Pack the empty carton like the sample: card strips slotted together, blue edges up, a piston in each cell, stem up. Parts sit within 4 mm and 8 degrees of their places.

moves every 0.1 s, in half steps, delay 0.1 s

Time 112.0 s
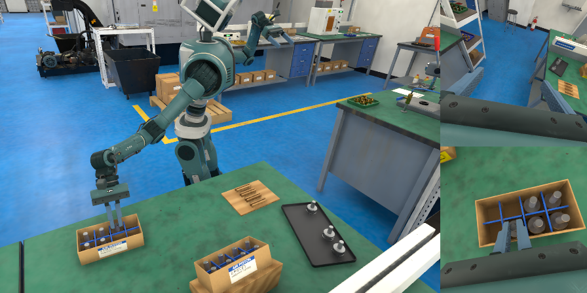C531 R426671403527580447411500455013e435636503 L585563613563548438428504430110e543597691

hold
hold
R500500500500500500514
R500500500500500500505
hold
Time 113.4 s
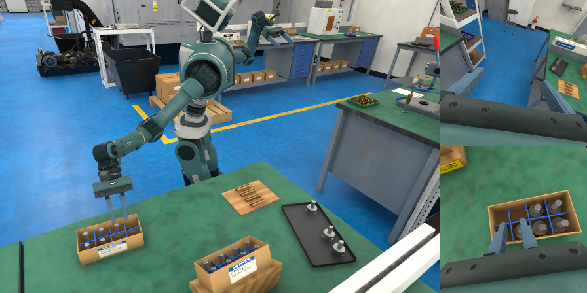C531 R431662404528580447412500453029e433635504 L585563613563548438428504430110e543597691

R613498505500484500500e526522496
R613502505500486498500e528520494
R613502505500486498500e527520490
R613502505500486500500e527518486
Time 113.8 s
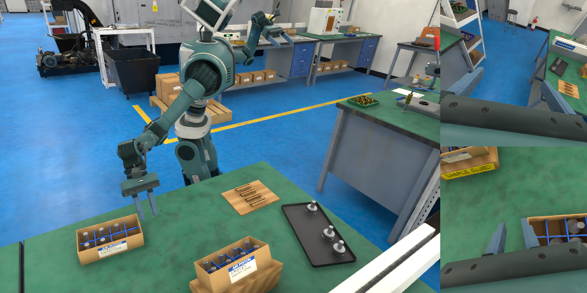C531 R455660405534580451418500443030e438639503 L585563613563548438428504430110e543596691

R613502505500484500500e529516482
R613502505500484498500e531516480
R613502507500486498500e533516478
R613502507500486498500e534514474
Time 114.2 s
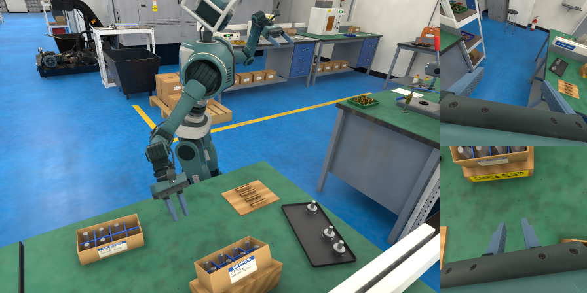C531 R480660406540580455425500434030e445643500 L585563613563548438428504430110e543597691

R611502507500486498500e536510470
R611502505500486500500e538510468
R611502505500484500500e542508465
R613502507500484498500e546506465
